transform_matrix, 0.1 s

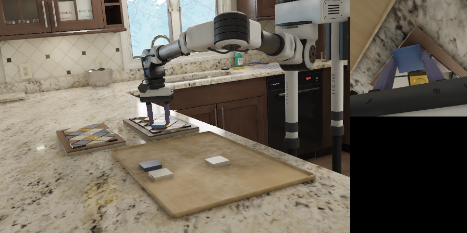R 653 -254 59, 0 1 -100, 73 -68 -1, 49. Base. Camera 1201 925 348, -45 -87 -21, -88 48 -9
matrix: 0.685 0.729 -0.004 0.653 0.729 -0.685 0.008 -0.254 0.003 -0.008 -1.000 0.059; gripper: 0.049
base: 0.000 0.000 0.000

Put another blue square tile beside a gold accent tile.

matrix: 0.745 0.666 -0.007 0.644 0.667 -0.745 0.001 -0.283 -0.005 -0.005 -1.000 0.051; gripper: 0.043
